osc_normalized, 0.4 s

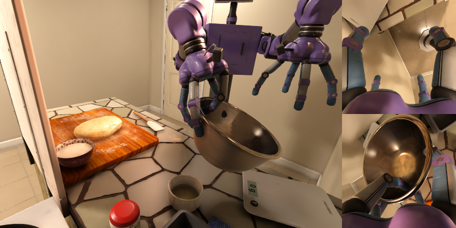R 848 -320 197, 32 30 -90, -52 -74 -43, 20, tips 0 25 146, 94 4 183, 1 65 180, -94 5 183. L 737 -27 237, 0 0 -100, -45 -89 0, 195, tips 0 110 179, 110 0 179, 0 -110 179, -110 0 179. Camera 1288 -481 384, -92 9 -37, 7 100 5

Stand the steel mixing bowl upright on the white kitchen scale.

[0.178, 0.527, -0.200, 0.345, -0.118, -0.063, 0.94, 0.000, 0.000, 0.000, 0.000, 0.000, 0.000, 0.000, 0.000, 0.000, 0.000, 0.000, 0.000, 0.000, 0.000, 0.000, 0.000, 0.000, 0.000, -1.00, 0.000, 0.000, 0.000, 0.000, 0.000, 0.000, 0.000, 0.000, 0.000, 0.000, 0.000, 0.000]
